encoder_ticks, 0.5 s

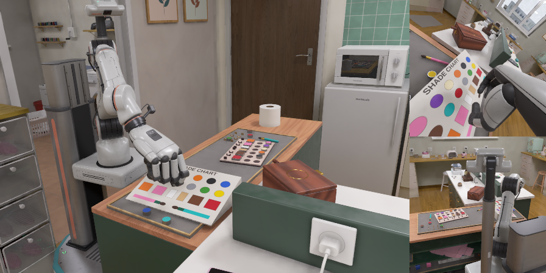R joints 43 15 95 19 50 -67, 584 -357 70, 1 1 -100, 99 -14 0, 16, tips 24 40 155, 25 93 157, 9 62 105, -14 57 93, -31 55 84. Torso joints 330. Base. Camera 1099 -1121 535, -42 85 -33, 90 43 -4
2540,2224,3130,2265,2613,1287,16,24,40,155,25,93,157,9,62,105,-14,57,93,-31,55,84,330,0,0,2048

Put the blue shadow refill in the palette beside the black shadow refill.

2625,2304,3079,2311,2633,1163,16,24,40,155,25,92,157,9,62,105,-14,57,93,-30,55,84,330,0,0,2048
